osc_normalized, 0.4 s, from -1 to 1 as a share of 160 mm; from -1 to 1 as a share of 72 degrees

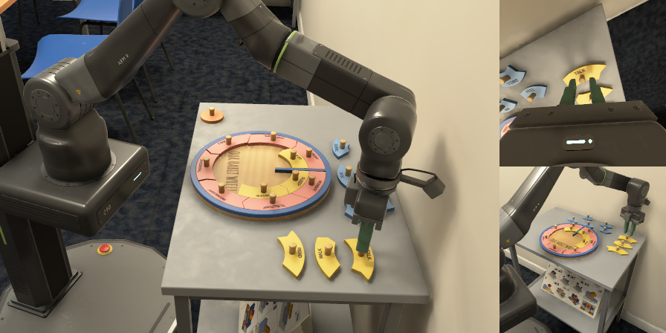R 717 -85 49, -1 0 -100, 0 -100 0, 25. Camera 747 -783 681, -27 77 -59, 94 34 2

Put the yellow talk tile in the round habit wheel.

[0.000, 0.000, -0.100, 0.000, 0.000, 0.000, 0.54]
